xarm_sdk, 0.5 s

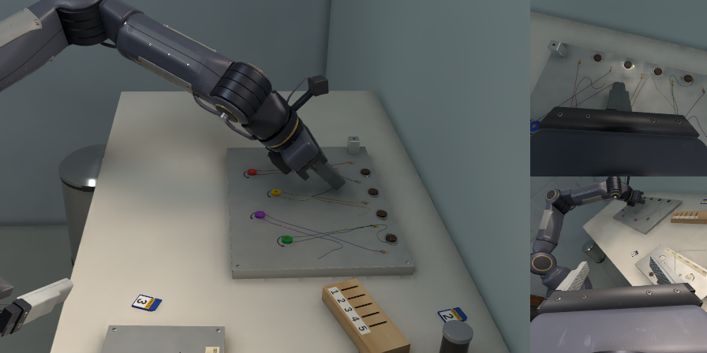R 438 -91 1013, 7 91 -42, 91 -23 -34, 110. L 680 420 837, 62 30 -72, 43 -90 0, 0. Camera 768 -531 1397, -18 84 -51, 97 22 3
right.set_servo_cartesian([437.6, -91.2, 1012.8, -140.6, -57.2, 41.1])
right.set_gripper_position(850)
left.set_servo_cartesian([679.8, 420.1, 836.8, 180.0, -43.6, 25.5])
left.set_gripper_position(0)

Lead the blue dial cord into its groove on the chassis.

right.set_servo_cartesian([437.6, -91.1, 1012.8, -140.6, -57.3, 41.2])
left.set_servo_cartesian([680.4, 427.0, 834.2, 179.9, -44.1, 26.2])
left.set_gripper_position(108)
